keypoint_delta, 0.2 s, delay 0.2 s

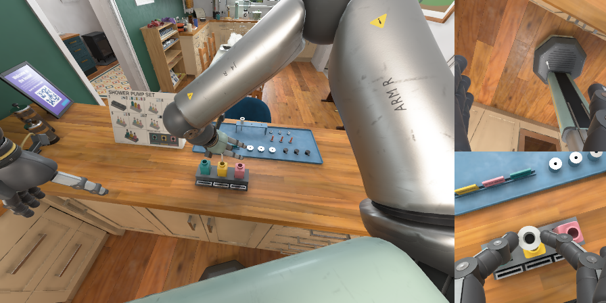R -21 439 415, 22 82 53, 94 -3 -35, 21, tips 0 -21 145, 23 87 141, 0 18 147, -23 87 141. L -391 351 164, 0 100 0, 98 0 22, 126, tips 0 76 145, 23 -74 147, 0 -74 147, -23 -74 147. Base. Camera 1589, 0 75 66, 100 0 0

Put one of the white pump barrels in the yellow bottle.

R500546485519500493480501507t500505498i500501499m500492497r500501500 L499500499501500500501500500 B500500500
